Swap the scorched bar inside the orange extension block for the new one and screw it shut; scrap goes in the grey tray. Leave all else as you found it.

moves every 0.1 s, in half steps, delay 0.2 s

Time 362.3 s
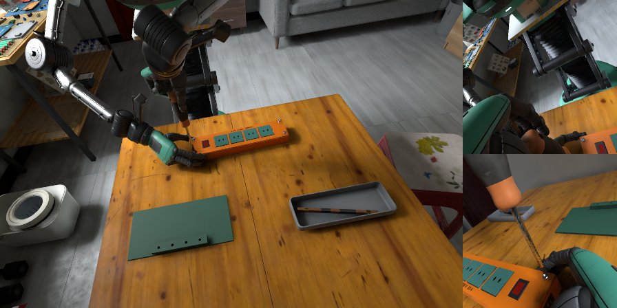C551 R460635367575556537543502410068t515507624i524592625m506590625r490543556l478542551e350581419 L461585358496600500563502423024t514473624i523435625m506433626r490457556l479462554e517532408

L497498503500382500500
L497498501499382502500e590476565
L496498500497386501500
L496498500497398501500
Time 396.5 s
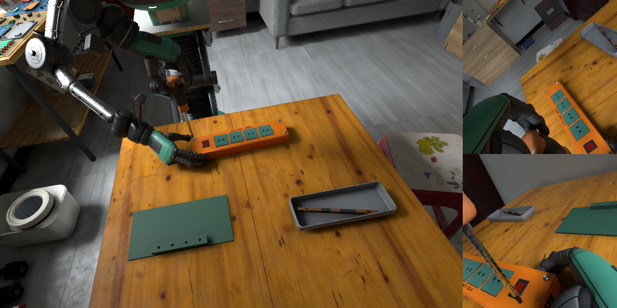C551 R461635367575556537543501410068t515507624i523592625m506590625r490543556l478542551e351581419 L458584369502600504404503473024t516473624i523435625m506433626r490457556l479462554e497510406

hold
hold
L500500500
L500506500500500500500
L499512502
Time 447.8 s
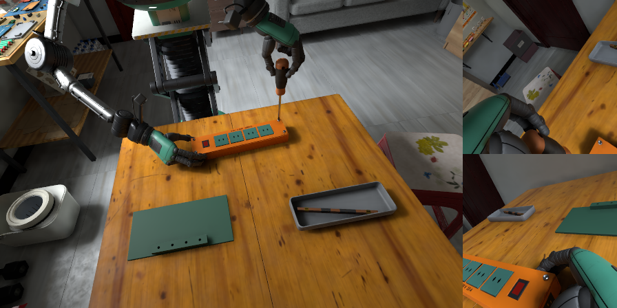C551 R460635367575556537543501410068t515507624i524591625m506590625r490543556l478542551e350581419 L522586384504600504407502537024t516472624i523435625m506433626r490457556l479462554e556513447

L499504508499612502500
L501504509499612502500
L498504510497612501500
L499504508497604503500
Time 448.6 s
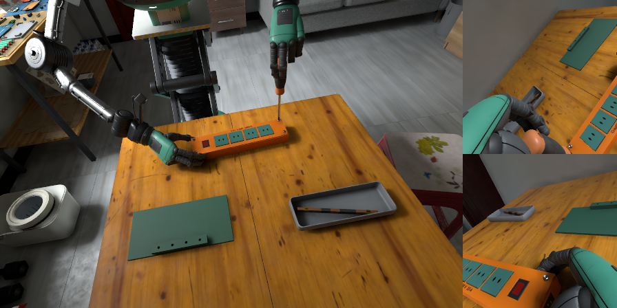C551 R460635367575556537543501410068t515507624i524591625m506590625r490543556l478542551e350581419 L521586386505600496535502593024t516472624i523435625m506433626r490457556l479462554e563531487

L506504502499592504500
L506504502499596502500
L506504502499602502500
L506504500501608503500
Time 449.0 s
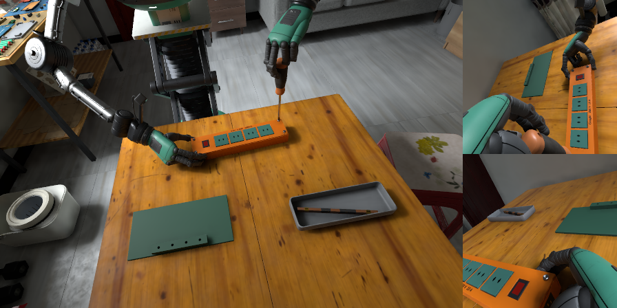C551 R460635367574556537543501410068t515507624i524591625m506590625r490543556l478542551e350581419 L522586387501600494585502553024t516472624i523435625m506433626r490457556l479462554e564529482

L506504500501610503500e493468394
L505504498501612503500
L505502498500612500500
L503504497502612501500e467482394
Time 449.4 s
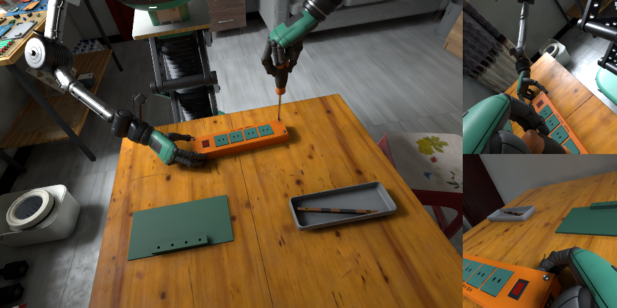C551 R460635367574556537543501410068t515507624i524591625m506590625r490543556l478542551e350581419 L524587387496600495598502479024t516472624i523435625m506433626r490457556l479462554e562524463

L504504495502612501500
Rt500529496 L504504495502612501500e458488407
L502504494502602501500
L500502496500590500500
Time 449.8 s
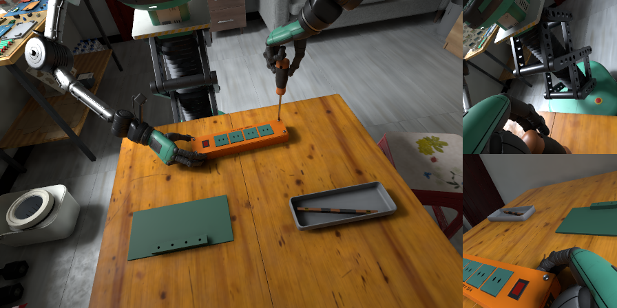C551 R460635367575556537543501410068t515507624i524591625m506590625r490543556l478542551e350581419 L524587386494600499556503417024t516472624i523435625m506433626r490457556l479462554e555521443

L500502496500570500500e474490462
L501502498501552498500
L500496500501530498500
L500488500501510498500
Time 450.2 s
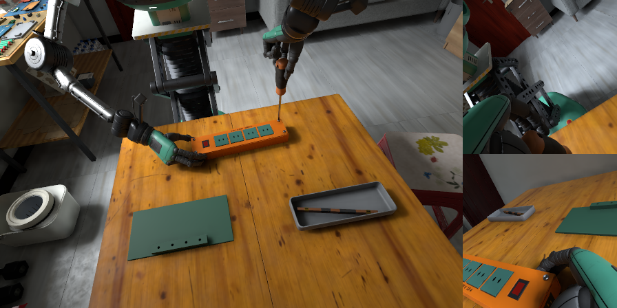C551 R460635367575556537543502410068t515507624i524591625m506590625r490543556l478542551e350580419 L525587385494600502514502401024t516472624i523435625m506433626r490457556l479462554e550519435

L500486500500490500500
L499490502500476500500
L499496504500454500500
L499498504500432500500e521504532
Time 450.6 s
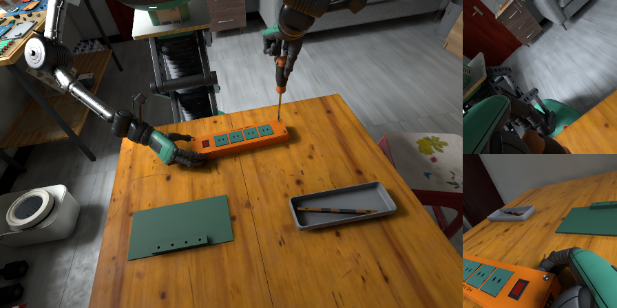C551 R460635367575556537543502410068t515507624i524591625m506590625r490543556l478542551e350580419 L524585385494600502520503402024t516472624i523435625m506433626r490457556l479462554e551519436

L500500504500410500500
L500500506500394500500
L497500507500386500500e542512593
L495498507500384500500e538512599
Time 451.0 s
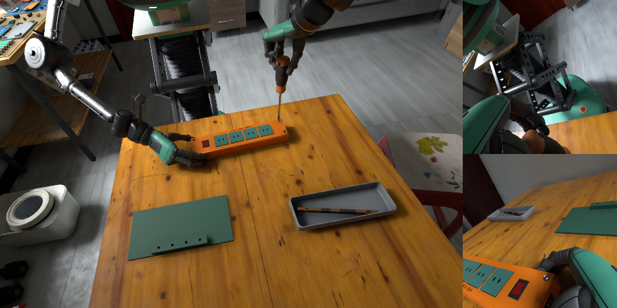C551 R460635367575556537543502410068t515507624i524591625m506590625r490543556l478542551e350580419 L524585386495600498571502429024t516472624i523435625m506433626r490457556l479462554e556521445

L494498504500382500500e533518610
L492498503500382500500
L492498503497382501500
L493498501497384501500
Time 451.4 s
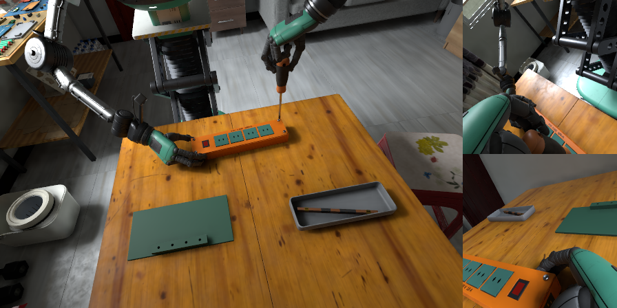C551 R460635367575556537543502410068t515507624i524591625m506590625r490543556l478542551e350581419 L523585387499600496599502514024t516472624i523435625m506433626r490457556l479462554e563524466

L492498499498390499500
L493498497498398499500
L493498497498404499500
L494498498498408499500
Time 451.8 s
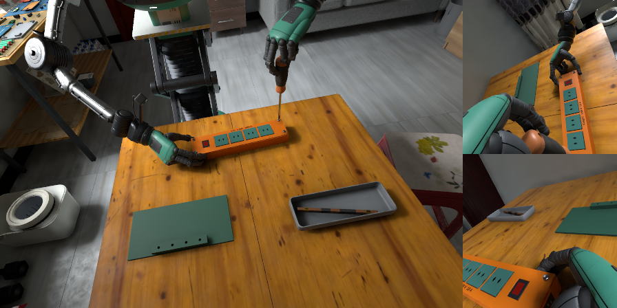C551 R460635367574556537543502410068t515507624i524591625m506590625r490543556l478542551e350581419 L522585387502600496569502573024t516472624i523435625m506433626r490457556l479462554e563530484

L495498496499410497500
L496498494499408497500
L499498493499406497500
L499498493499400497500
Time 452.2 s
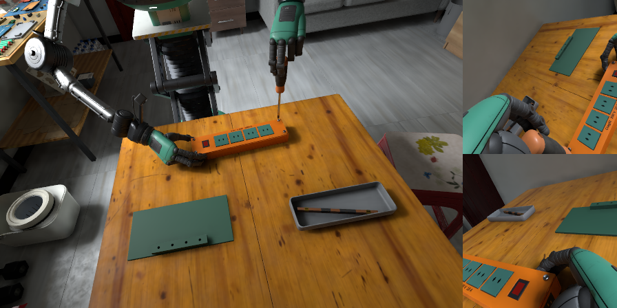C551 R460635367574556537543502410068t515507624i524591625m506590625r490543556l478542551e350581419 L522585386504600498511502599024t516472624i523435625m506433626r490457556l479462554e563531486

L500498494500392496500e501462390
L501498492500386496500
L504494491500382496500e474450356
Rt502529497i499484500 L502500494501384496500e461456361
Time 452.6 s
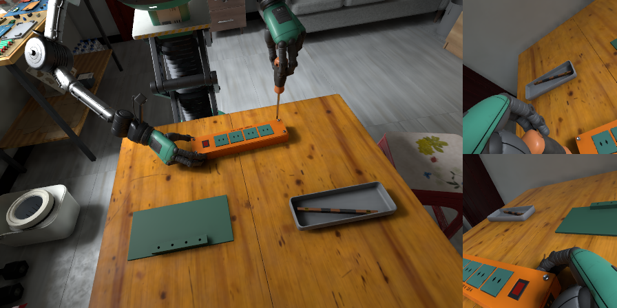C551 R461635367574556537543501410068t515507624i524591625m506590625r490543556l478542551e351580419 L522585385504600500441502581024t516472624i523435625m506433626r490457556l479462554e563524467

L505496493502386494500
L506496496502394494500e455482402
L504498500503410497500
L504498501503428499500e470486451
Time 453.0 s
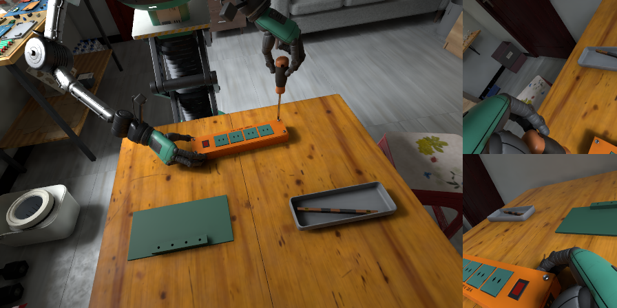C551 R460635367574556537543502410068t515507625i524591625m506590625r490543556l478542551e350580419 L523585384503600504400503507024t516472624i523435625m506433626r490457556l479462554e555518444

L502496501503444499500
L503496499501462498500e483484478
L500498500
L500498500500496500500
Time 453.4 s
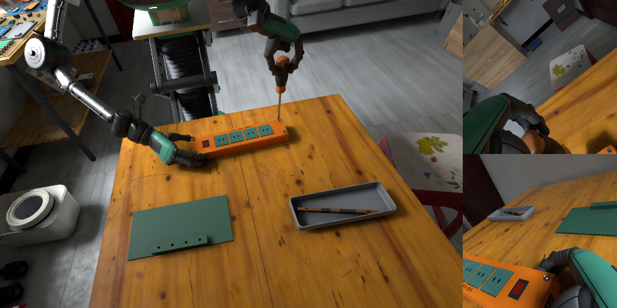C551 R460635367574556537543502410068t515507625i524591625m506590625r490543556l478542551e350580419 L523585384501600506404503472024t516472624i523435625m506433626r490457556l479462554e551516436

hold
hold
L499500502
L499502502503502499500
L499506502
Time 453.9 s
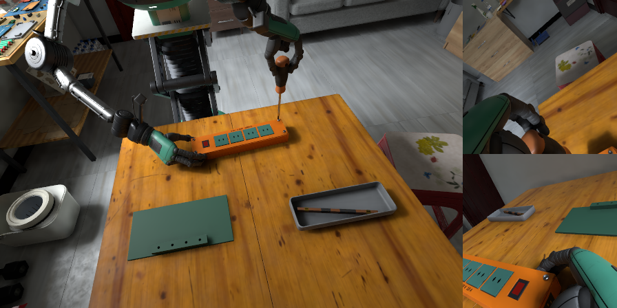C551 R460635367574556537543502410068t515507625i524591625m506590625r490543556l478542551e350580419 L523585384501600506404503472024t516472624i523435625m506433626r490457556l479462554e550516436

L500508500
L500508500
L499508502
L499508502
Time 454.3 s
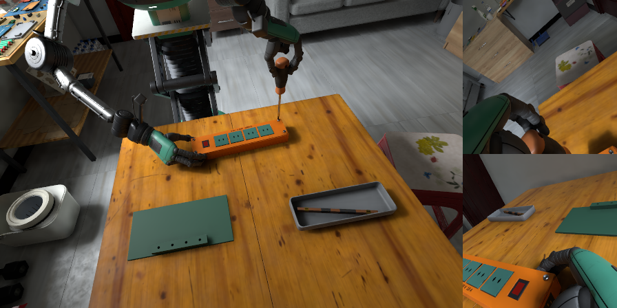C551 R460635367574556537543501410068t515507625i524591625m506590625r490543556l478542551e350580419 L523586384502600507404503473024t516472624i523435625m506433626r490457556l479462554e550516435

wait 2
L501504503
L501498503
L500494500
L500490500
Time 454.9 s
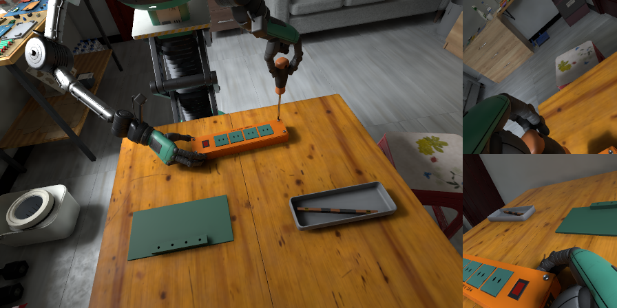C551 R460635367574556537543501410068t515507625i524591625m506590625r490543556l478542551e351580419 L523586384502600507404503473024t516472624i523435625m506433626r490457556l479462554e550516435

hold
hold
hold
hold
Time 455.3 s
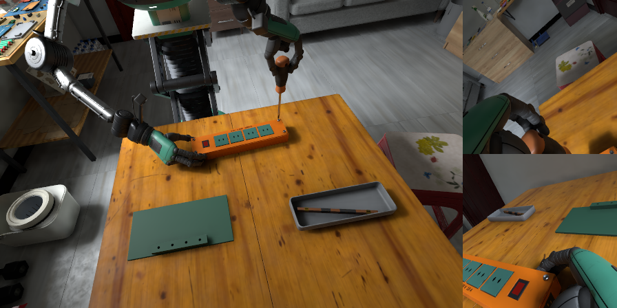C551 R460635367574556537543502410068t515507625i524591625m506590625r490543556l478542551e350580419 L523585384502600507404503473024t516472624i523435625m506433626r490457556l479462554e550516436

L500500500
L500504500
L500506500
L500508500
L500508500498500499500
L500506500
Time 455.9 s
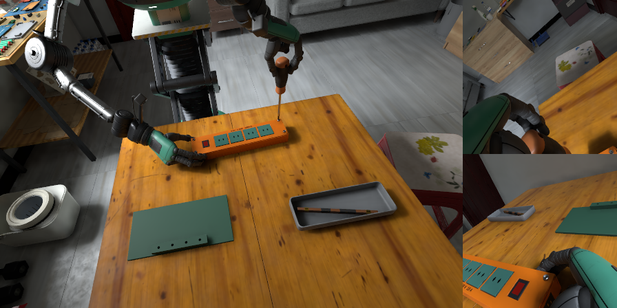C551 R460635367574556537543502410068t515507625i524591625m506590625r490543556l478542551e350580419 L523586384502600507404503473024t516472624i523435625m506433626r490457556l479462554e550516435

hold
hold
L499502502500510500500
L499504502499520502500
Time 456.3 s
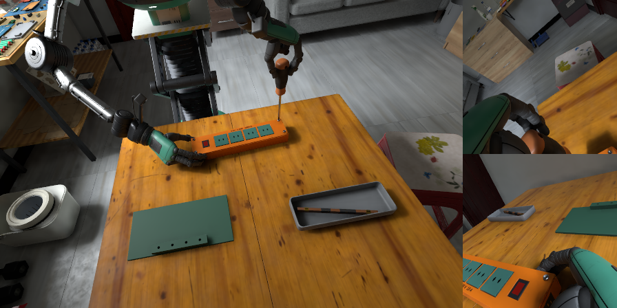C551 R460635367574556537543501410068t515507625i524591625m506590625r490543556l478542551e351580419 L523587384502600506404504473024t516472624i523435625m506433626r490457556l479462554e550517435

L499504502499534502500
L499504502502548501500
L497504501502566501500
L497504503500580500500e528498552
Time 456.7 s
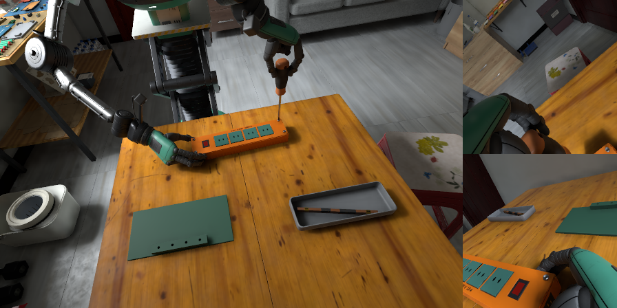C551 R460635367574556537543501410068t515507625i524591625m506590625r490543556l478542551e351580419 L523587384503600506400503495024t516472624i523435625m506433626r490457556l479462554e552517439

L498504506499596502500
L495504507499606502500
L497504507499612502500
L498504506499612502500
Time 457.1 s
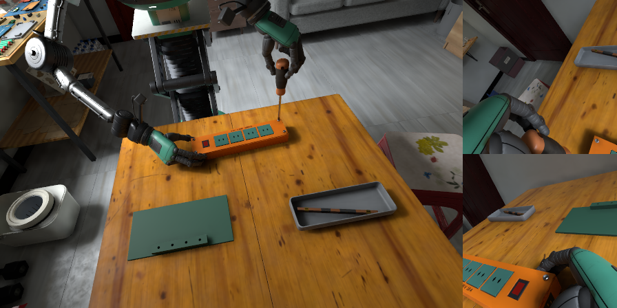C551 R460635367574556537543501410068t515507625i524591625m506590625r490543556l478542551e351580419 L522586384505600503416503555024t516472624i523435625m506433626r490457556l479462554e559518453

L500504506499612502500
L500504506499612502500
L501504507499606502500
L502504505499598504500
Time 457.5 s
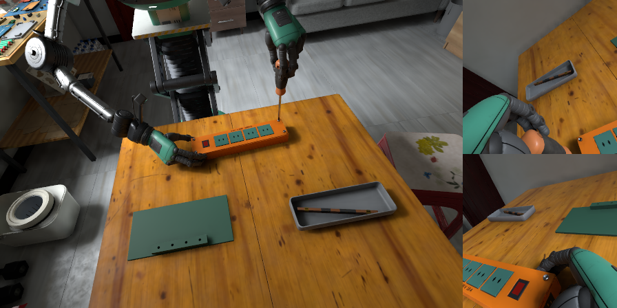C551 R460635367574556537543501410068t515507625i524591625m506590625r490543556l478542551e351580419 L522586385506600500479502598024t516472624i523435625m506433626r490457556l479462554e564528478

L505504504499592504500
L505504504497590503500
L506504502497590503500
L506504502499592504500
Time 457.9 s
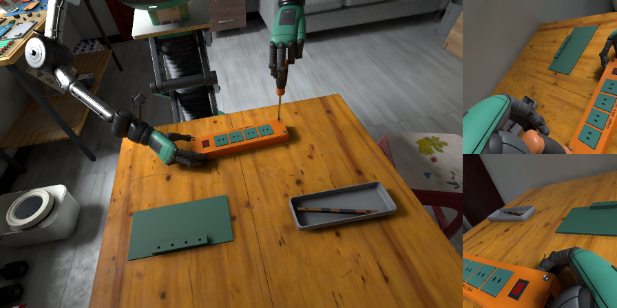C551 R460635367574556537543501410068t515507625i524591625m506590625r490543556l478542551e351580419 L522587386504600496543502590024t516472624i523435625m506433626r490457556l479462554e563531487

L504504500499596502500
L504504500499602502500
L504504500499608502500
L504504500501610503500
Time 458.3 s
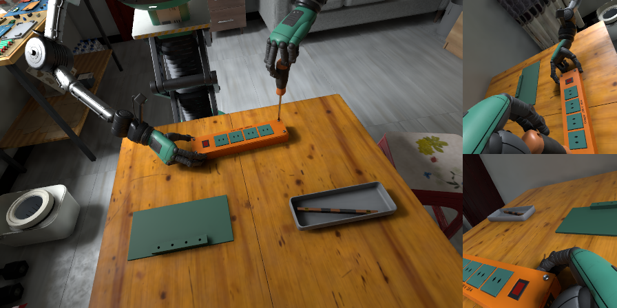C551 R460635367574556537543501410068t515507625i524591625m506590625r490543556l478542551e351580419 L523587386500600493593503536024t516472624i523435625m506433626r490457556l479462554e564528477

L503504497501612503500e483472387
L503504497502612501500
L504504495500612500500
L502504494500612500500e460484402
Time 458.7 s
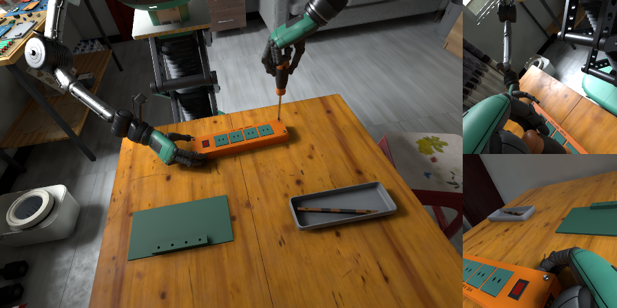C551 R460635367574556537543502410068t515507625i524591625m506590625r490543556l478542551e350581419 L524587386495600495595503469024t516472624i523435625m506433626r490457556l479462554e561523457

L501504496500612500500
L501504496502602501500
L500504496503590499500e465494443
L500504496501570498500
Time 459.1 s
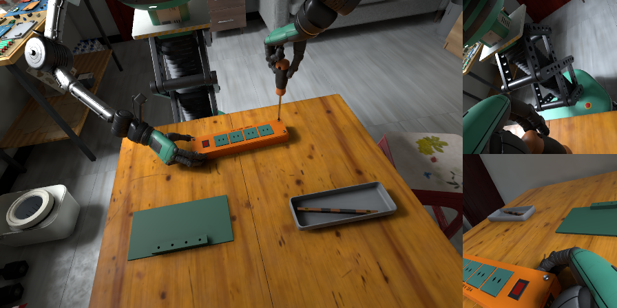C551 R460635367574556537543501410068t515507625i524591625m506590625r490543556l478542551e351580419 L524587385493600500541503409024t516472624i523435625m506433626r490457556l479462554e553521439

L501502498501552498500
L500496500500530500500
L500488500500510500500
L500486500500490500500
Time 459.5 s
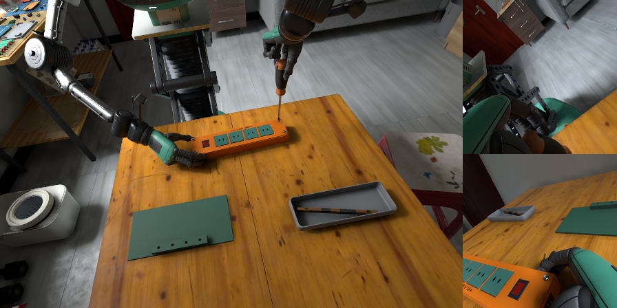C551 R460635367574556537543502410068t515507625i524591625m506590625r490543556l478542551e350581419 L524586385494600503511503401024t516472624i523435625m506433626r490457556l479462554e550520434

L500490500500476500500
L499498502500454500500e512498518
L500500504501434498500
L500498506501410498500
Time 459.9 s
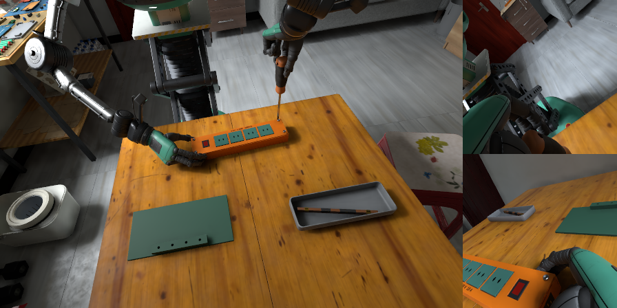C551 R460635367574556537543502410068t515507625i524591625m506590625r490543556l478542551e350581419 L524585385494600501534503406024t516472624i523435625m506433626r490457556l479462554e551519436

L500498506498394499500e542510577
L500498506498384499500
L498498506500384500500
L496498505499382502500
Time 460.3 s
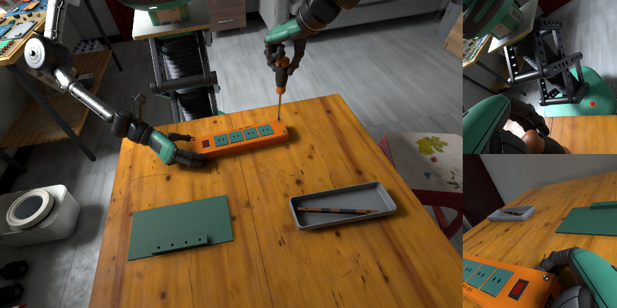C551 R460635367574556537543501410068t515507625i524591625m506590625r490543556l478542551e350580419 L524585386496600497588502453024t516472624i523435625m506433626r490457556l479462554e558521449

L495498502497382501500
L495498502498382499500
L493498501498384499500
L494498500498390499500
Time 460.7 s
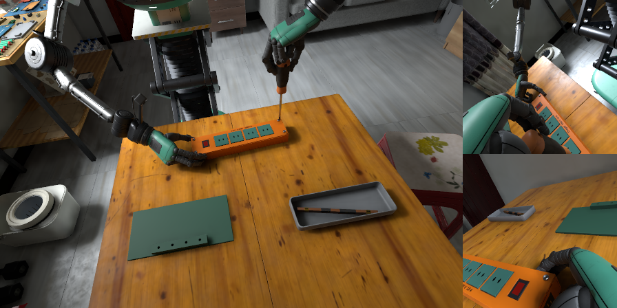C551 R460635367574556537543502410068t515507625i524591625m506590625r490543556l478542551e350580419 L524585386499600495597502523024t516472624i523435625m506433626r490457556l479462554e564526472

L494498500498400499500
L494498498498406499500e493518549
L494498498498408499500
L494498498498410499500
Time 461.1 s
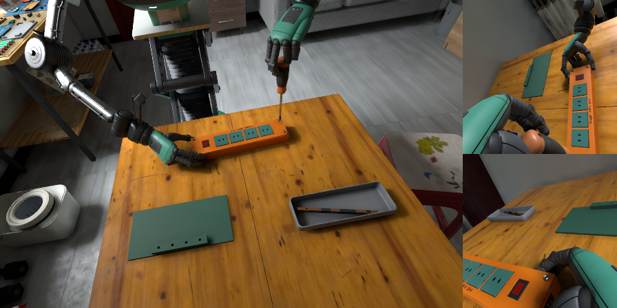C551 R460635367574556537543502410068t515507625i524591625m506590625r490543556l478542551e350581419 L523585386503600496557502582024t516472624i523435625m506433626r490457556l479462554e563530486

L497498497499408497500
L498498495499404497500
L498498495499400497500e507476425
L499498493500392496500e503460391
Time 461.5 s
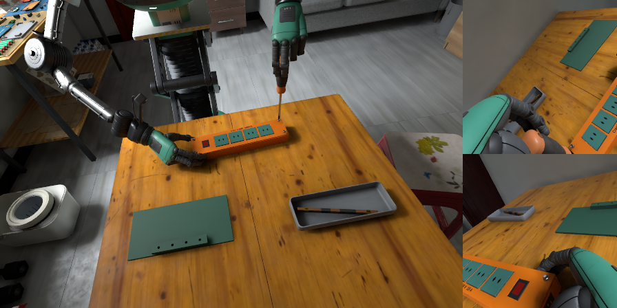C551 R460635367574556537543501410068t515507625i524591625m506590625r490543556l478542551e350581418 L522585386505600498496502600024t516472624i523435625m506433626r490457556l479462554e563530484

L500496494500386496500
L502498494500382494500e478456357
L502498494501384496500e463456362
L504496495501388496500
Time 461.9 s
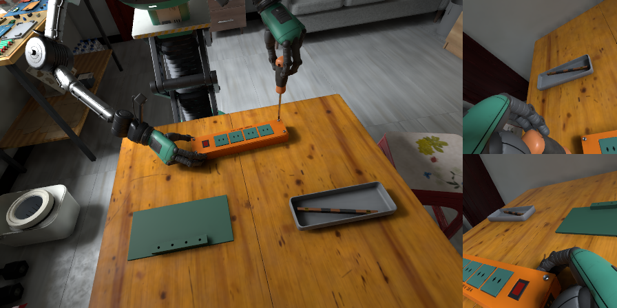C551 R460635367574556537543501410068t515507625i524591625m506590625r490543556l478542551e351580419 L522585385504600502420502560024t516472624i523435625m506433626r490457556l479462554e562523461

L503496497501394496500e455480402
L503496499503408497500
L503496499503426497500e468488446
L502498501503446499500e474482464
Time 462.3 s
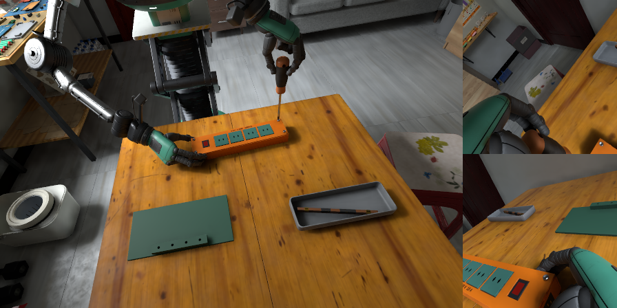C551 R460635367574556537543502410068t515507625i524591625m506590625r490543556l478542551e350581419 L523585384502600504400502501024t516472624i523435625m506433626r490457556l479462554e554518441

L500498500501464498500
L500498500503482499500
hold
hold
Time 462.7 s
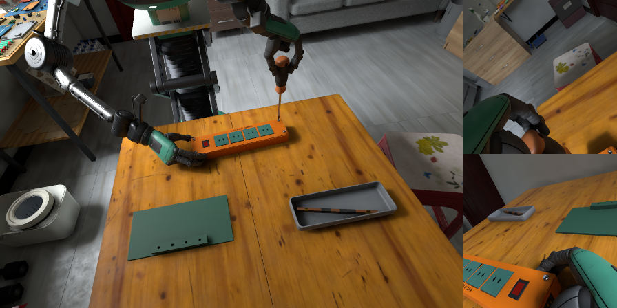C551 R460635367574556537543501410068t515507625i524591625m506590625r490543556l478542551e351580419 L523585384502600506404503473024t516472624i523435625m506433626r490457556l479462554e550516436

hold
L500504500
L502508501500502500500
L502512501
L500510500
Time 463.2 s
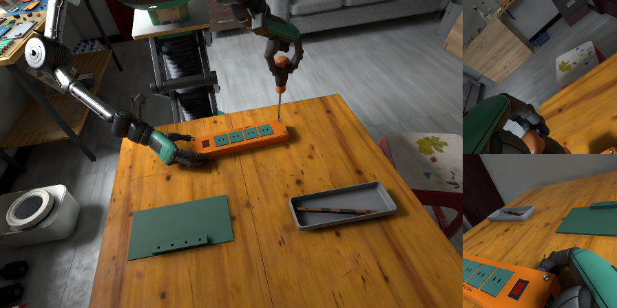C551 R460635367574556537543501410068t515507625i524591625m506590625r490543556l478542551e350580419 L523586384502600507404504473024t516472624i523435625m506433626r490457556l479462554e550516435

hold
hold
hold
L499504502500510500500
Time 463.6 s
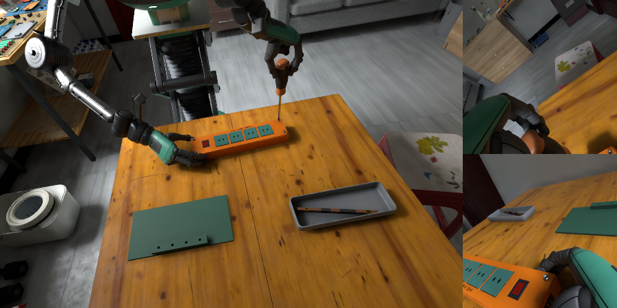C551 R460635367574556537543501410068t515507625i524591625m506590625r490543556l478542551e351580419 L523587384502600506404504473024t516472624i523435625m506433626r490457556l479462554e550517435

L499504502500520500500
L499504502500534500500
L497504501499548502500
L497504503499566502500
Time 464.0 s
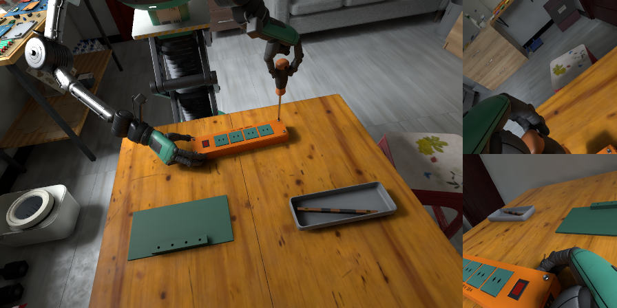C551 R460635367574556537543501410068t515507625i524591625m506590625r490543556l478542551e351580419 L523587384503600506401504486024t516472624i523435625m506433626r490457556l479462554e551517437

L497504503500580500500e530498553
L496504505500596500500
L494506504501606503500
L495506507501612503500
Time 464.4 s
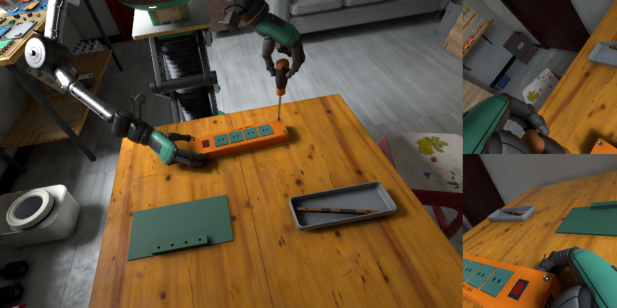C551 R460635367575556537543502410068t515507625i524591625m506590625r490543556l478542551e350581419 L522587384506600503412503547024t516472624i523435625m506433626r490457556l479462554e557517447

L497506507499612502500
L498506510499612502500
L499506508499612502500
L499506508499606504500
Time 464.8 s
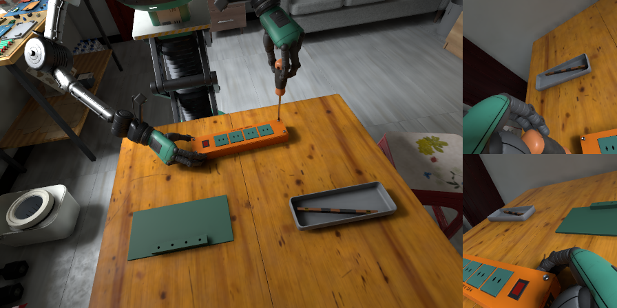C551 R460635367574556537543501410068t515507625i524591625m506590625r490543556l478542551e350581419 L522587385507600500470502595024t516472624i523435625m506433626r490457556l479462554e564526472

L501506507499598504500
L504506506497592503500
L505506504497590503500
L507506503499590502500
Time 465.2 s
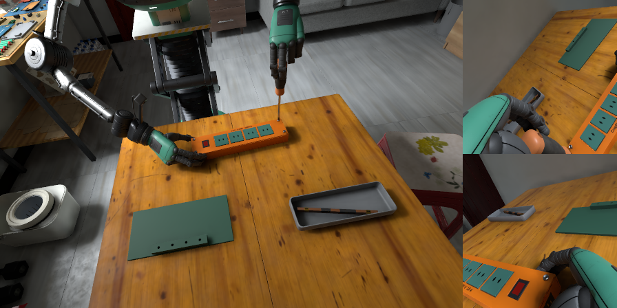C551 R460635367574556537543501410068t515507625i524591625m506590625r490543556l478542551e350581419 L521587386505600496529502596024t516472624i523435625m506433626r490457556l479462554e563532487

L506504502499592502500
L506504502499596502500
L506504502499602502500
L506504500501608503500
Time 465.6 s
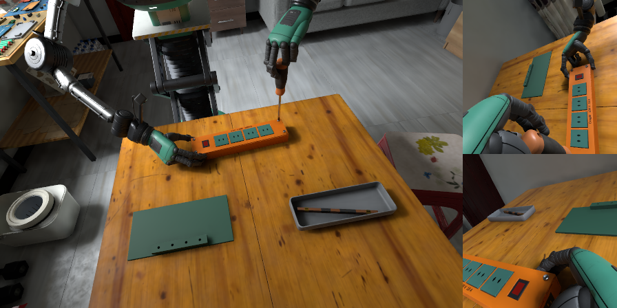C551 R460635367574556537543501410068t515507625i524591625m506590625r490543556l478542551e350581419 L523587387502600493581502559024t516472624i523435625m506433626r490457556l479462554e564530482

L505504498501612503500e493466396
L503504497501612503500
L505504498501612503500
L503506497502612501500e466482391
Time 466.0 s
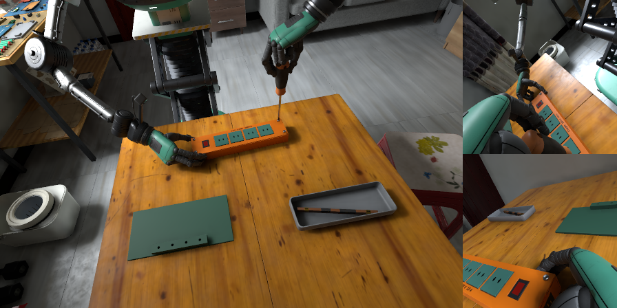C551 R460635367574556537543501410068t515507625i524591625m506590625r490543556l478542551e350580419 L524587386496600494599503487024t516472624i523435625m506433626r490457556l479462554e562524462

L504504495500612500500
L502504494500612500500e457486409
L502504494502602501500
L501504496503590499500
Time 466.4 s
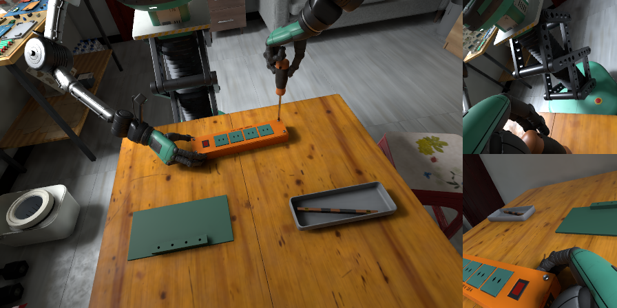C551 R460635367574556537543501410068t515507625i524591625m506590625r490543556l478542551e350581419 L524587386493600498562503421024t516472624i523435625m506433626r490457556l479462554e555521443

L501504498501570498500e473490459
L499504497500552500500
L499498497500530500500
L500490500500510500500
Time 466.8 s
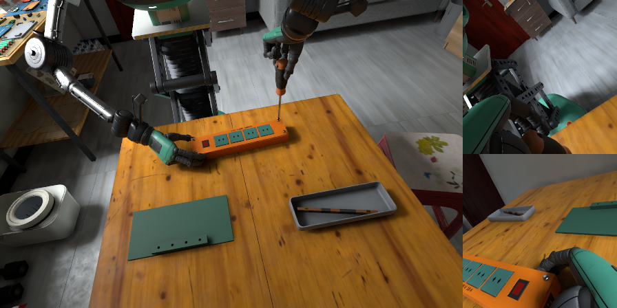C551 R460635367575556537543501410068t515507625i524591625m506590625r490543556l478542551e350581419 L524587385494600502515503401024t516472624i523435625m506433626r490457556l479462554e550519435

L500488500500490500500
L500490500500476500500
L499496502501454498500
L500498504501432498500
